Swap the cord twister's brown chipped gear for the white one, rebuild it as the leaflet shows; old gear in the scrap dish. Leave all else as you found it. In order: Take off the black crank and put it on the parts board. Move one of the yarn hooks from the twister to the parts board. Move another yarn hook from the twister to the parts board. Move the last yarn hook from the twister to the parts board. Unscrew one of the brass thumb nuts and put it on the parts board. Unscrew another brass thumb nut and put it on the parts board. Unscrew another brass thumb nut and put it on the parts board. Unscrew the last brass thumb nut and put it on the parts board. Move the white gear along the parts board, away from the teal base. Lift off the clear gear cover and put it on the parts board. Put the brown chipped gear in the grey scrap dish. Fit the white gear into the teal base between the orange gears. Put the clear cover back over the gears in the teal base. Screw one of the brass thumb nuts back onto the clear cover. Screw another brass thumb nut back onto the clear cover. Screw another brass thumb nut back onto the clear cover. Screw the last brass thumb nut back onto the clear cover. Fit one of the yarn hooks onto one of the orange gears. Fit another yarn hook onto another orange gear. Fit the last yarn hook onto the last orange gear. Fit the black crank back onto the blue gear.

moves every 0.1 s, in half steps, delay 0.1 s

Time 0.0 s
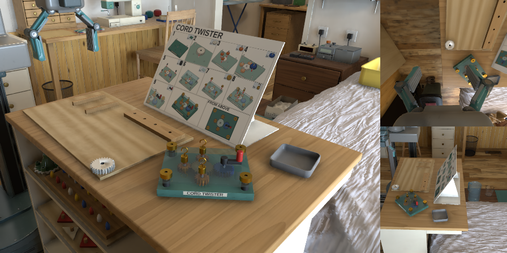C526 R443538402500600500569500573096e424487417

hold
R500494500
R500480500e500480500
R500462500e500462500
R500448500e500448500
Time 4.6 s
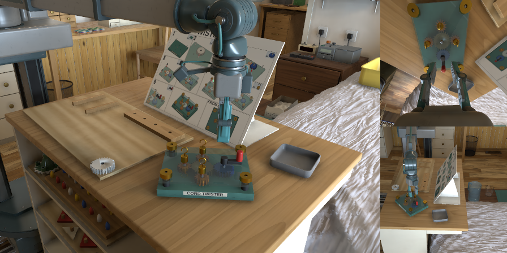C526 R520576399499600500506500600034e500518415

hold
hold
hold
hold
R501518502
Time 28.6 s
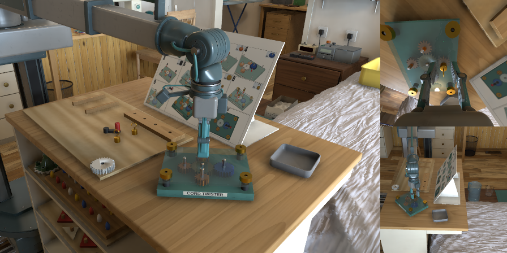C526 R510591410500600500505500600034e490532425

hold
hold
hold
hold
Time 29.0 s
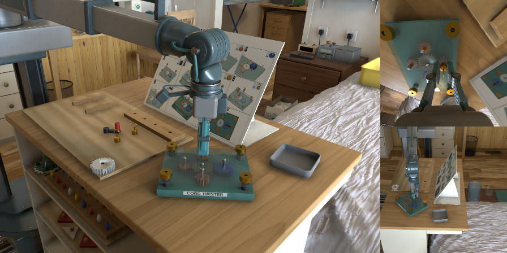C526 R510591410500600500505500600015e490532425

hold
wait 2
R500494500499500498500
R500490500499504498500
R500488500499522498500
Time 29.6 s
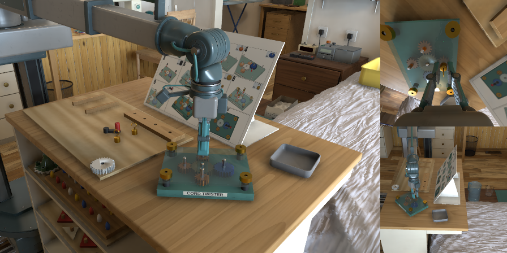C526 R510591410500600500505500600015e490532425

R500486500499540498500
R500486500499538498500
R500484500
R500488500
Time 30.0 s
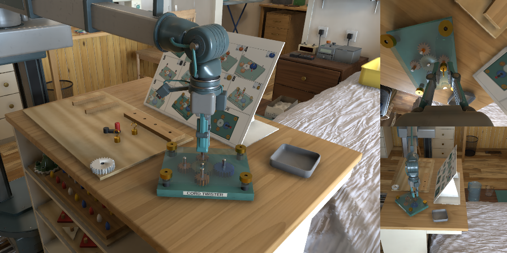C526 R510589410501600499522500597015e489530425

hold
hold
hold
R494476502
R480454505500498500500
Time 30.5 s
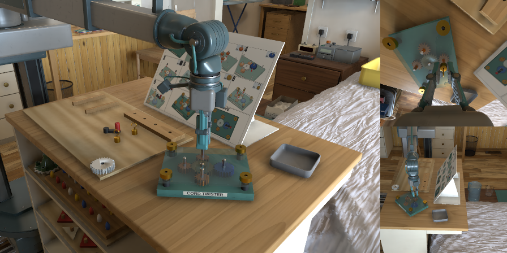C526 R510587410501600499526501597015e489529425

R446452510500494500500
R412468516500490500500
R388490520500488500500
R378504522500488500500
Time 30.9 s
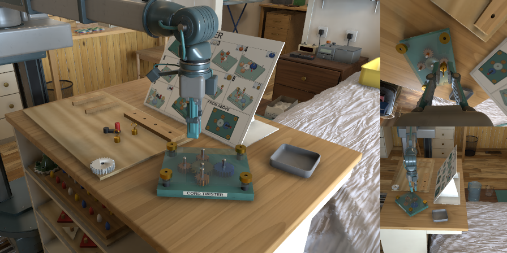C526 R502580411502600499523501597015e481522427

R377510524500488500500
R376512523501488502500
R377512524501488502500
R377512524499488503500
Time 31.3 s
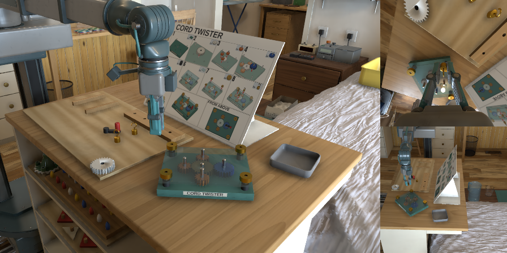C526 R480581415502600499515500599015e460523432

R377512524501490502500
R377516524501490502500
R381528523501492502500
R393542521501492502500
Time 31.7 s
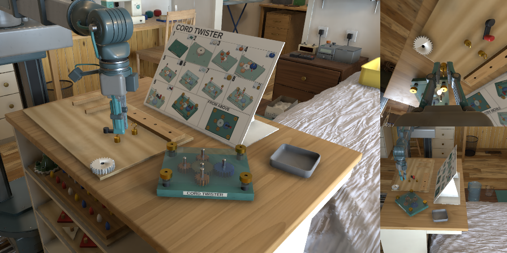C526 R458584420501600499508500600015e440525437

R426562513
R460576506
R486568503
R496550501501500502519
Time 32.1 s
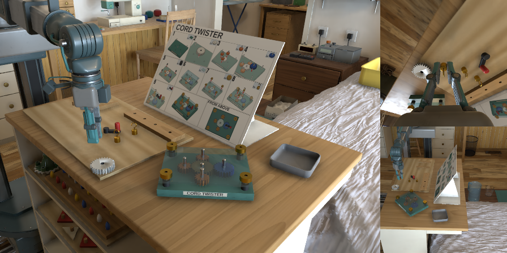C526 R443594422501600500505500600015e426534441

R498526501
hold
R500502500
hold
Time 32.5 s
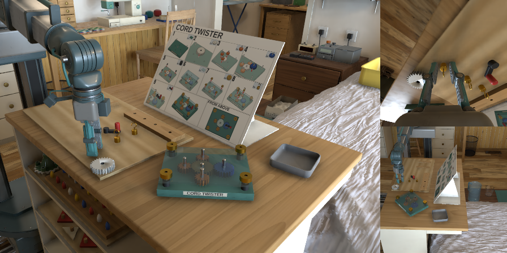C526 R443600423500600500505500600033e426539441

hold
hold
hold
R500474500
R504448499500504500500
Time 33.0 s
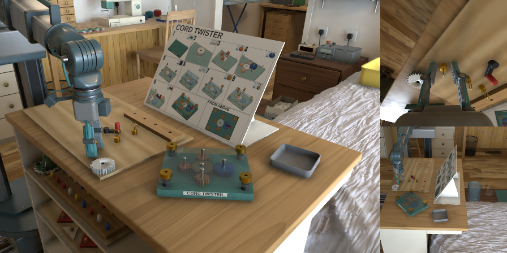C526 R443600423500600500505500600034e426539441

R524426489500526500500
R548426479500552500500
R575448467500584500500
R593474458500606500500
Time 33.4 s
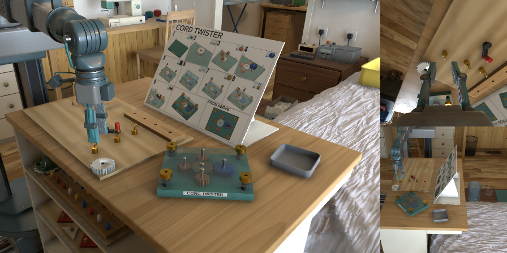C526 R448588420500600500525500597034e429530439

R605492454500620500500
R610498452499624498500
R610498452499624498500
R609498453499624498500
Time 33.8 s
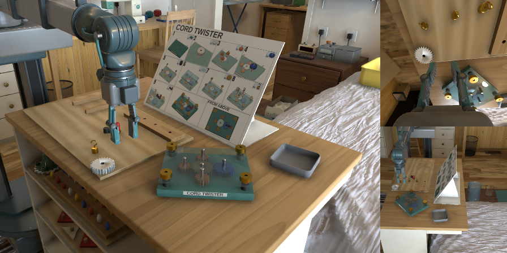C526 R466586412500600500583500556034e446527431

R609498453500626500500
R609498453500626500503
R609498453500626500500
R607498454499626498500
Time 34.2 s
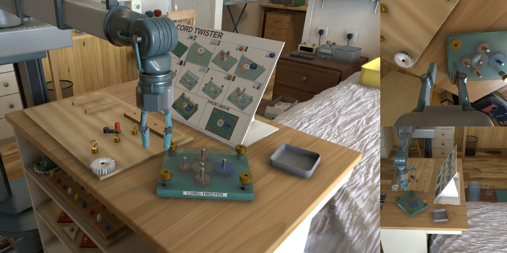C526 R486585404499600500598500483034e465527422

R609500453499626498500
R609500453499628498500
R609498453500628500500
R609498453500628500500
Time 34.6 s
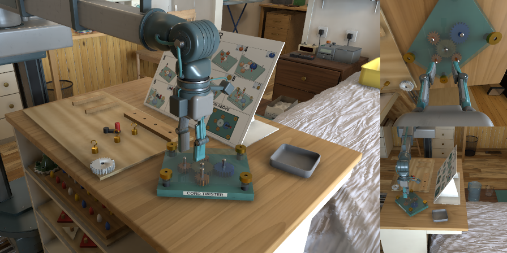C526 R503585397500600500565500424037e484527413

R607498454500626500500
R603498455499622498500
R588498462499604498500
R568498470499582498500
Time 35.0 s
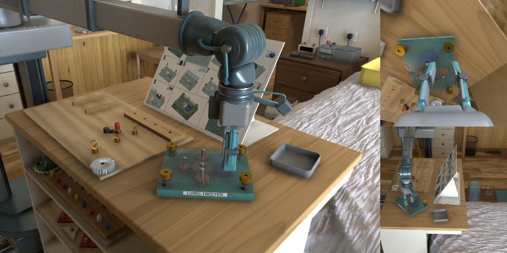C526 R524585387499600500485500401037e503527404

R541498483500550500500
hold
hold
hold
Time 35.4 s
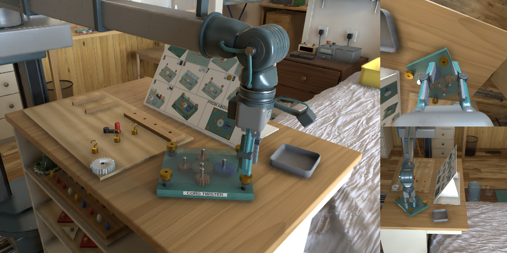C526 R531585384499600501457500410037e512527400

hold
R500518500
R499534498
R499542498
R500536500
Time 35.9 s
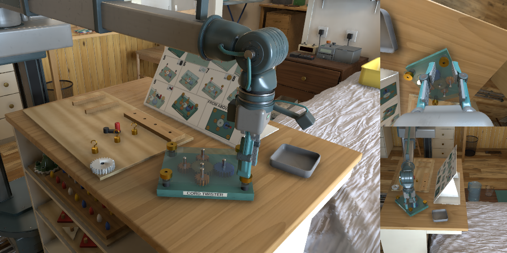C526 R531587384500600500457500410037e512529400

R500524500
hold
R500504500
R500500500499500498463
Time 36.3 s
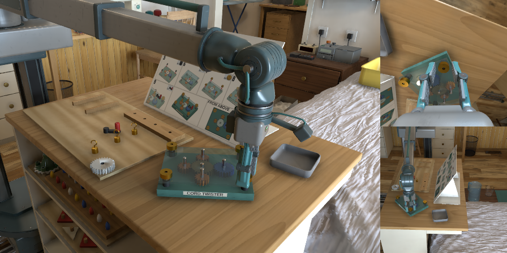C526 R531592384500600500457500410037e512533400

hold
hold
hold
hold
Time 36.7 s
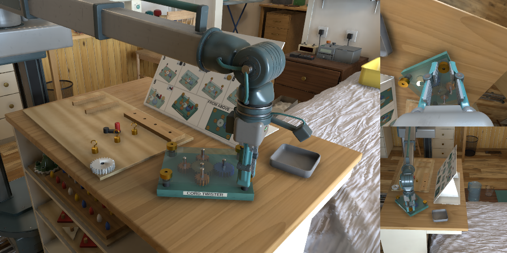C526 R531592384500600500457500410024e511533400

hold
hold
hold
R500500500500450500500
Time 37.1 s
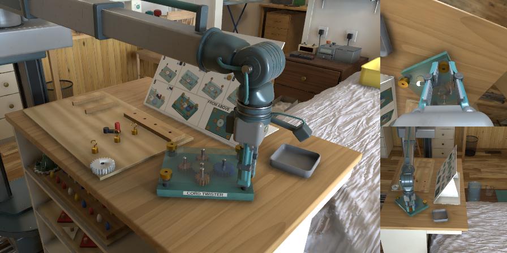C526 R531592384500600500457500410023e511533400

R500500500500400500500
R500500500500366500500
R500500500500356500500
R500500500500354500500
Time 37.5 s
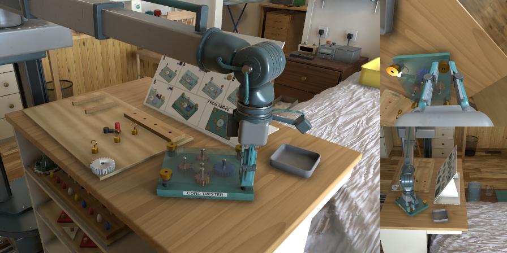C526 R531592384500600500503500400023e511533400

R500500500500354500504
R500500500500354500500
R500500500500354500500
R500500500500354500500
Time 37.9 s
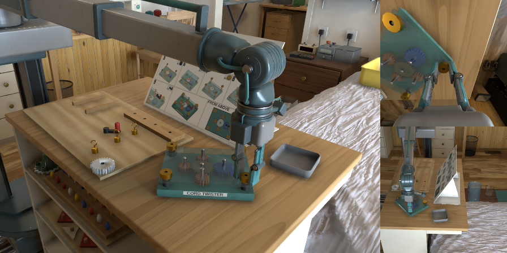C526 R531592384500600500580500440023e512533400

R500500500500354500500
R500500500500354500500
R500500500500354500500
R500500500500354500500
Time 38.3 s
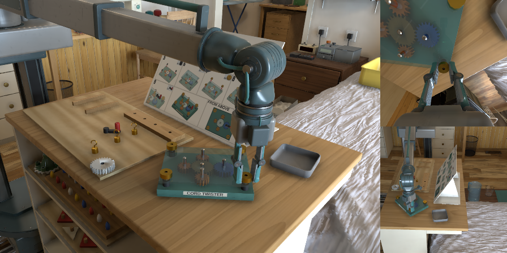C526 R531592384500600500597500525023e512533400

R500500500500354500500
R500500500500354500500
R500500500500356500500
R500500500500356500500
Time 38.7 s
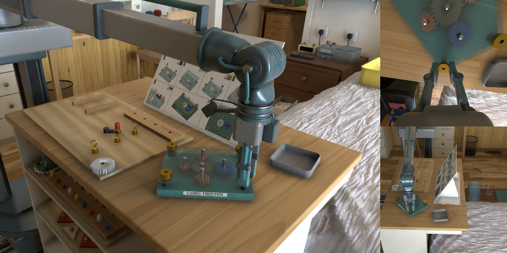C526 R531592384500600500541500591023e512533400

R500500500500354500500
R500500500500354500500
R500500500500354500500
R500500500500354500500
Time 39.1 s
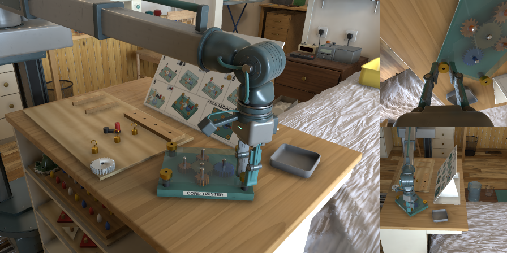C526 R531592384500600500454500589023e512533400

R500500500500354500500
R500500500500354500500
R500500500500370500537
R500500500500454500500
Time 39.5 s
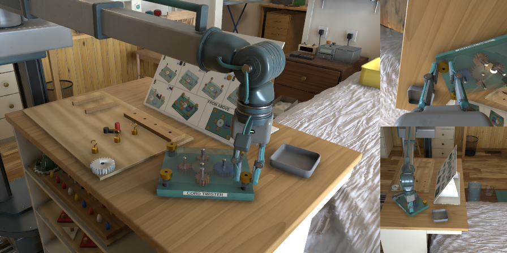C526 R531592384500600500402500520023e511533400

R500500500500548500500
R500500500500614500500
R500500500500638500500
R500500500500644500500
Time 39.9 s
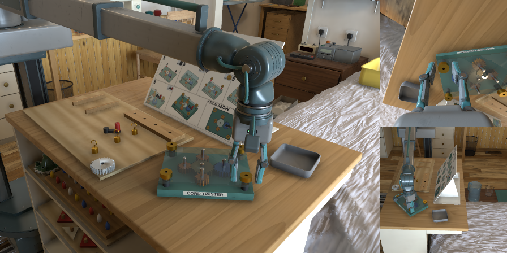C526 R531592384500600500403500524044e511533400

R500500500500646500500
R500500500500646500500
R500500500500646500500
R500500500500646500500
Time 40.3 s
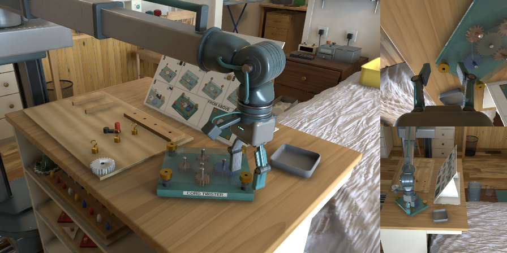C526 R531592384500600500458500591060e512533400

R500500500500646500500
R500500500500646500500
R500500500500646500500
R500500500500646500500
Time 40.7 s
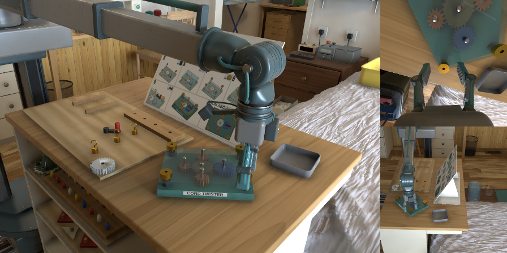C526 R531592384500600500545500589060e512533400

R500500500499646498500
R500500500499644498500
R500500500500644500500
R500500500500646500500
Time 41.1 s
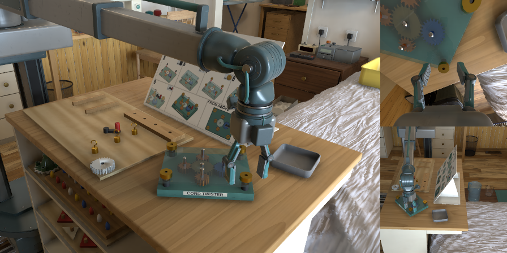C526 R531592384500600500595500531060e511533400

R500500500500646500500
R500500500500646500500
R500500500500646500500
R500500500500646500500
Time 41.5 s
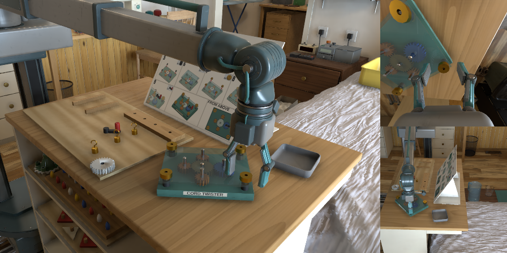C526 R531592384500600500577500436060e512533400

R500500500499646498460
R500500500499644498460
R500500500500636500460
R500500500500596500460
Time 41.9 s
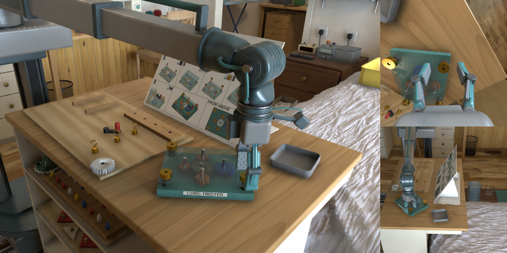C526 R531592384500600500498500400057e511533400

R500500500500550500460
R500500500500516500465
hold
hold
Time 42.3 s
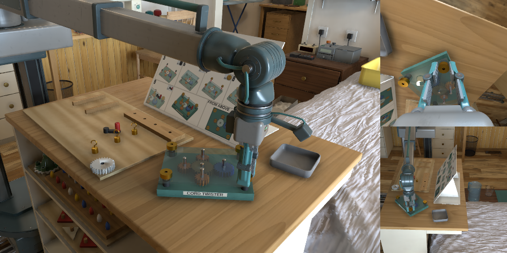C526 R531592384500600500457500410025e511533400

hold
hold
R500500500500450500500
R500500500500400500500
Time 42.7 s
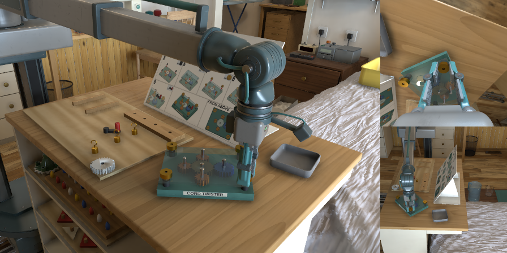C526 R531592384500600500457500410024e512533400

R500500500500364500500
R500500500500356500500
R500500500500354500500
R500500500500354500504
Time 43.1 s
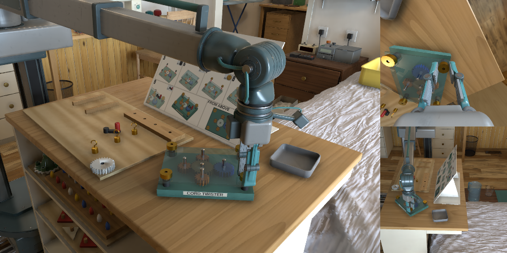C526 R531592384500600500525500403024e512533400

R500498500500354500500
R500498500500356500500
R500500500500356500500
R500500500500354500500
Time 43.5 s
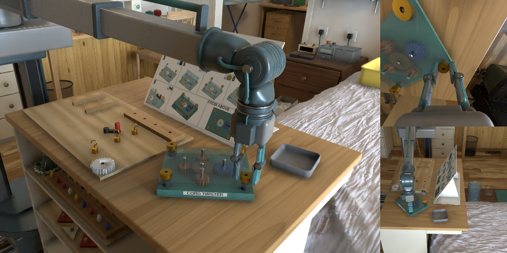C526 R531592384500600500591500459025e512533400

R500500500500354500500
R500500500500354500500
R500500500500354500500
R500498500500354500500
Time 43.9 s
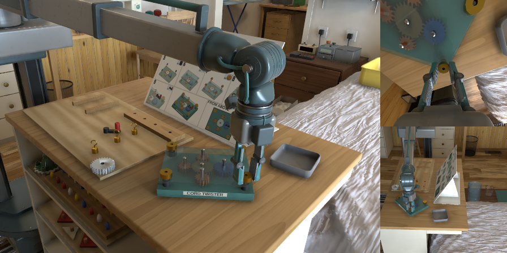C526 R531592384500600500589500546025e512533400

R500500500500354500500
R500500500500354500500
R500500500500354500500
R500500500500354500500
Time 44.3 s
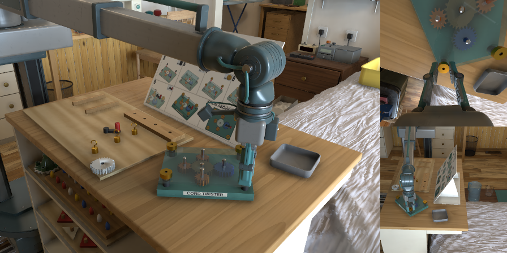C526 R531592384500600500520500598025e512533400

R500500500500354500500
R500500500500354500500
R500498500500354500500
R500498500500354500500
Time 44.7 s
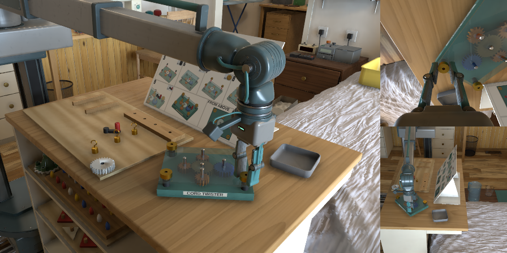C526 R531592384500600500435500576025e511533400

R500500500500354500500
R500500500500370500535
R500500500500454500500
R500500500500548500500
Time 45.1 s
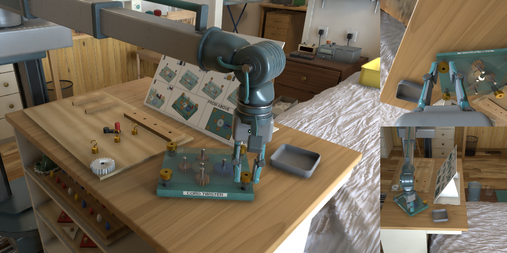C526 R531592384500600500400500509025e511533400

R500500500500616500500
R500500500500640500500
R500500500500644500500
R500500500500646500500
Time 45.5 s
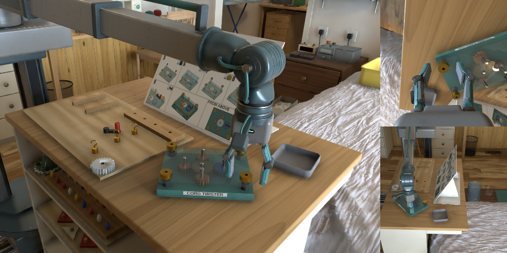C526 R531592384500600500411500545060e511533400

R500500500500646500500
R500500500500646500500
R500500500500644500500
R500500500500646500500
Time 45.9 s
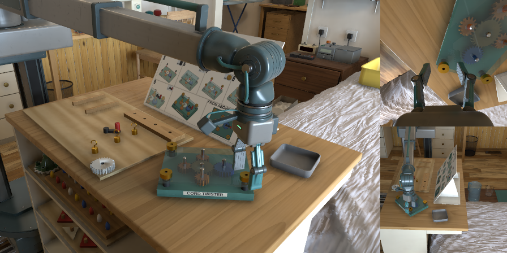C526 R531592384500600500469500595060e511533400

R500500500500646500500
R500500500500646500500
R500500500500644500500
R500500500500644500500
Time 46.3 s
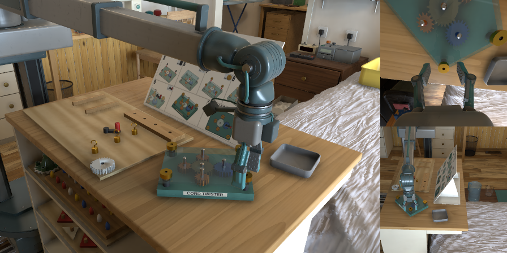C526 R531592384500600500564500577060e512533400

R500500500500646500500
R500500500500646500500
R500500500500646500500
R500500500499646498500
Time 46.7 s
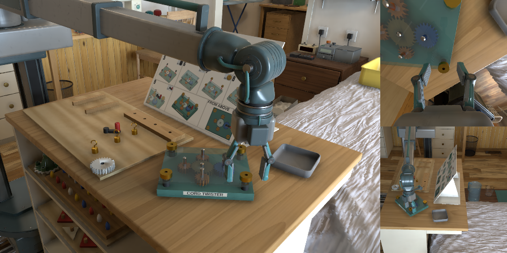C526 R531592384500600500600500498060e512533400

R500500500499646498500
R500500500500646500500
R500500500500646500500
R500500500500644500460
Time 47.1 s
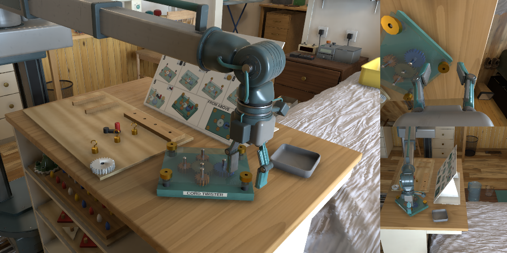C526 R531592384500600500561500421060e512533400

R500498500500644500460
R500498500500638500460
R500500500500596500500
R500500500500548500460
